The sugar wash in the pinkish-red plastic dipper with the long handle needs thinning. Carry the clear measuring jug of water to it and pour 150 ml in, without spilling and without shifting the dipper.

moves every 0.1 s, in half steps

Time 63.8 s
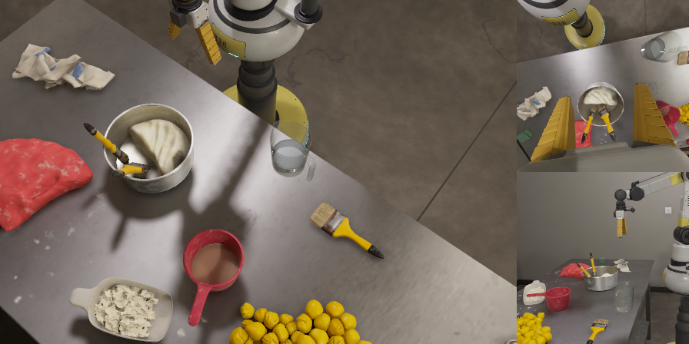C562 R457776485500600500579500438111e493687587

hold
R502500499500496500500
R502500499500490500500
R509504497501480504500
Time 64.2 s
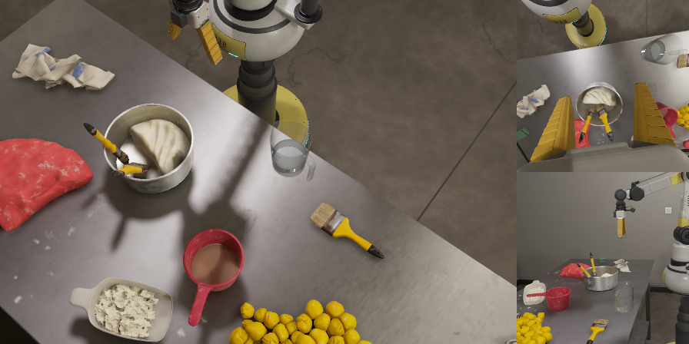C562 R458776485500600500582500442111e493687587

R519508493505470507500
R534514488506458511500
R547520483509448514500
R559524480511442517500
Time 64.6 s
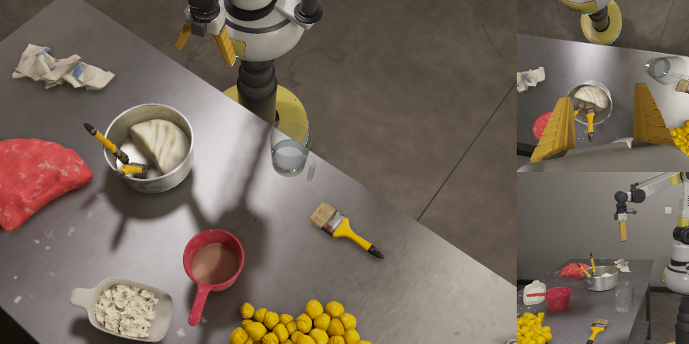C562 R465780482490599504595511472111e492687585

R568528477513438519495
R575532477514436520500
R576532474517436522488
R578534475517436522500
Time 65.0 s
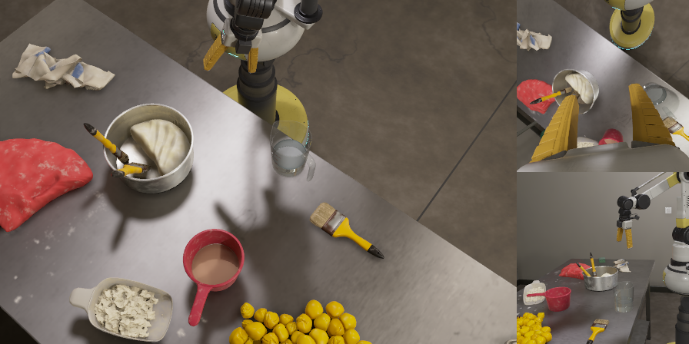C562 R481786477471596506594527520094e491687577

R579536473517438522488
R578538473517438523500
R581540472518438525488
R583542471518440525500
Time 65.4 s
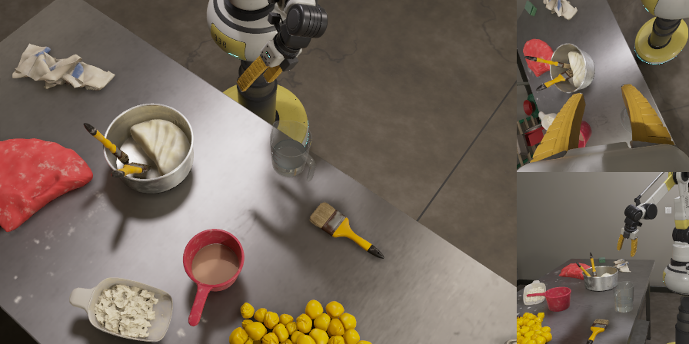C562 R498794471452588500569537562072e496689565

R584544469519440527487
R584546469519440529500
R584546469520442531486
R586548466518444532500
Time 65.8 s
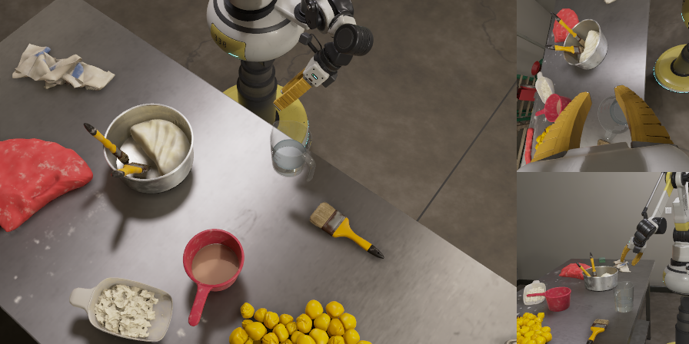C562 R516804465436576487527537589047e510695550

R585552464519444534484
R587558464520444535500
R586562462518446538491
R583566461518448538500
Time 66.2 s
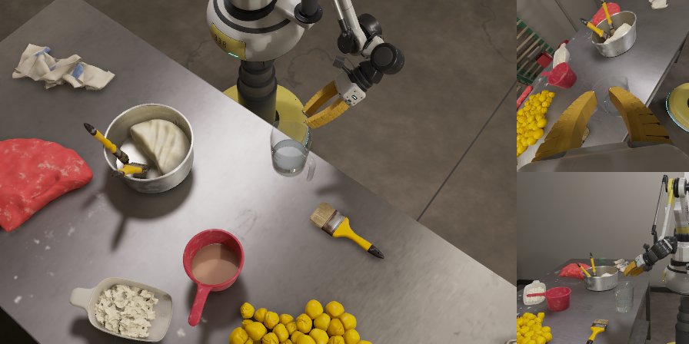C562 R534817457426559469480525595025e528707537

R581572459519448540500
R570576459520454537500
R554576463519462534500
R536574465516470526500
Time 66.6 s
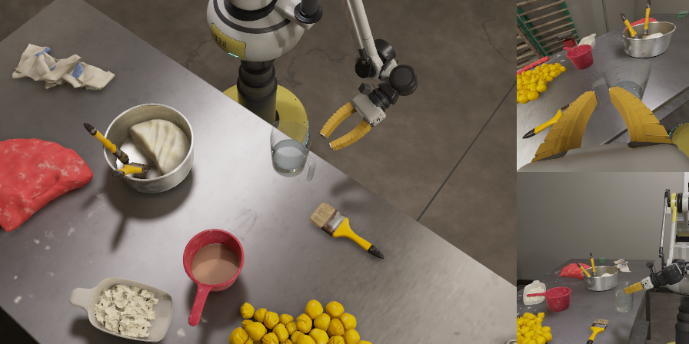C562 R547832448424545452448502585025e546727528

R519570472511480517500
R505556479505490507500
R497538486501496502500
R495522493
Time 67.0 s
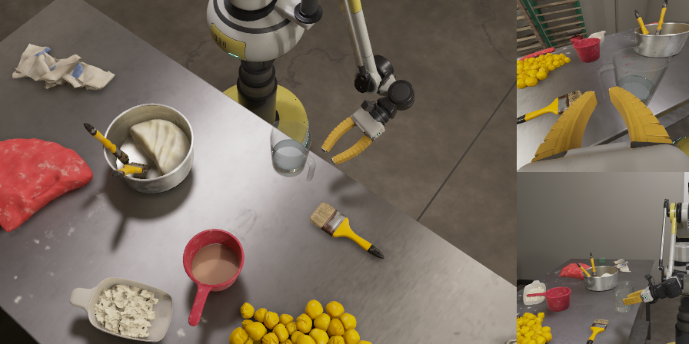C562 R548843444425541449442496582025e551739523

R497510497
R497504499
hold
hold
R499502498
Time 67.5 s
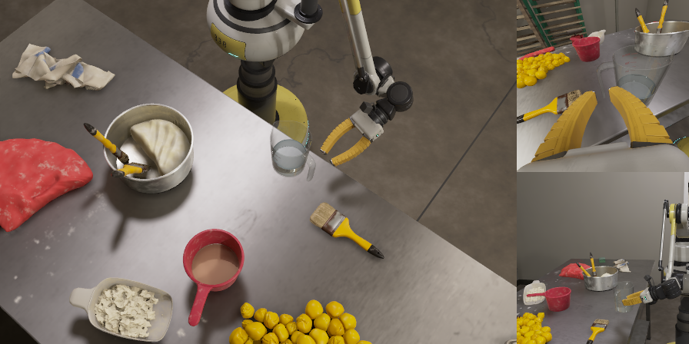C562 R548844444425542449442497582025e551740523

R493504494
R485506488502502499500
R472506476502506499500
R462508465500508500500
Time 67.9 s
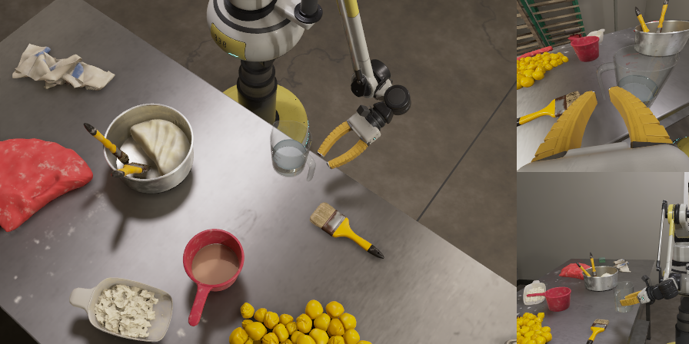C562 R545845442424542451444496583025e549741520

R455514464
R455520470
R465518479
R477512485
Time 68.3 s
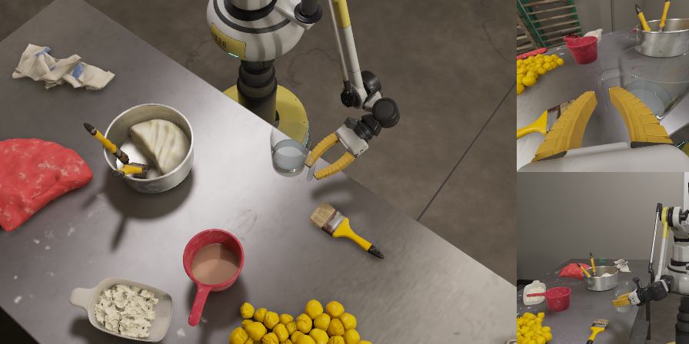C562 R536848435423542452446496584025e546744515

R489506493
hold
hold
R500500500500500500475
hold
